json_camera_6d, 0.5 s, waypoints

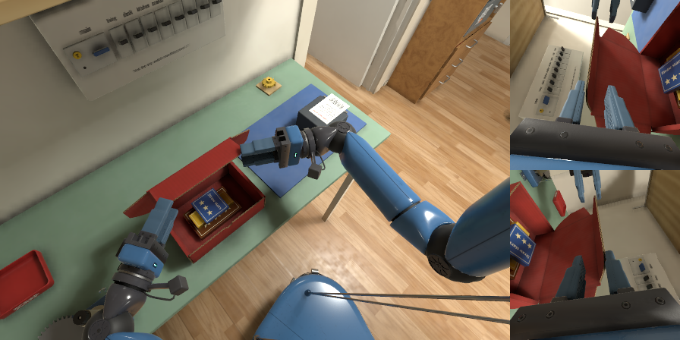R -19 -34 645, -98 19 -9, -3 -53 -85, 32. L -178 80 574, 26 -81 52, 0 54 84, 32. Base. Camera 770, 1 -50 -86
{"right": {"position": [-0.019, -0.034, 0.645], "rotation": [0.213, 0.828, -0.518, -0.025, -0.525, -0.850], "gripper": 0.032}, "left": {"position": [-0.178, 0.080, 0.574], "rotation": [0.967, 0.213, -0.142, 0.004, 0.542, 0.840], "gripper": 0.032}, "base": [0.000, 0.000, 0.000]}

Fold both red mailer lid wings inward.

{"right": {"position": [0.010, -0.069, 0.662], "rotation": [0.378, 0.915, -0.139, -0.091, -0.113, -0.989], "gripper": 0.032}, "left": {"position": [-0.219, 0.090, 0.543], "rotation": [0.808, 0.584, 0.083, -0.442, 0.506, 0.741], "gripper": 0.032}, "base": [0.000, 0.000, 0.000]}
